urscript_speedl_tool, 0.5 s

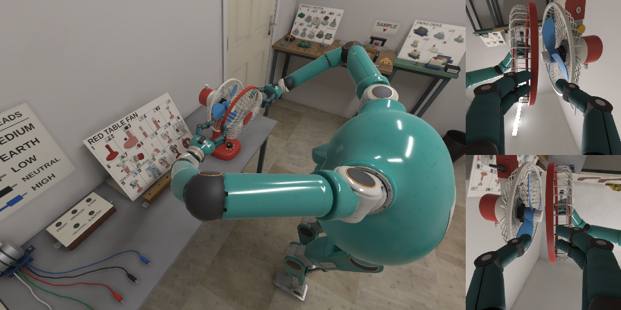R 119 527 877, -74 -2 -67, 66 17 -73, 35, tips 0 -26 146, 12 26 146, -12 26 147. L -49 520 659, 42 -4 91, -90 -17 41, 36, tips 0 27 146, 12 -26 147, -12 -27 147. Base. Camera 796, 2 71 70, 100 -2 0

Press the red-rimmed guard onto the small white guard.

speedl(in_tool([0.004, -0.021, 0.004, 0.00, 0.05, 0.25]), a=5) # right
rq_move(173) # right
set_thumb([0.000, 0.000, 0.000]) # right
set_index([0.000, 0.000, 0.002]) # right
set_middle([0.000, 0.000, 0.000]) # right
speedl(in_tool([0.007, 0.022, 0.005, -0.01, 0.05, -0.25]), a=5) # left
rq_move(171) # left
set_thumb([0.000, 0.000, 0.000]) # left
set_index([0.000, 0.000, 0.000]) # left
set_middle([0.000, 0.002, 0.000]) # left
set_base([0.000, 0.000, 0.000])
